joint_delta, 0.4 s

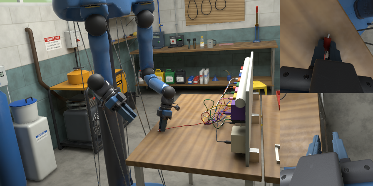R joints 52 -9 129 40 -99 -56, 391 -387 252, 65 20 -73, 30 -95 0, 28. L joints -32 -13 98 16 -86 -93, 272 20 15, -15 -23 -96, -83 56 0, 14. Torso joints 841. Base. Camera 1142 -1276 681, -59 76 -27, 80 59 -10

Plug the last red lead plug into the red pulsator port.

R500500501500500500500 L500501498500504499486 B500500500
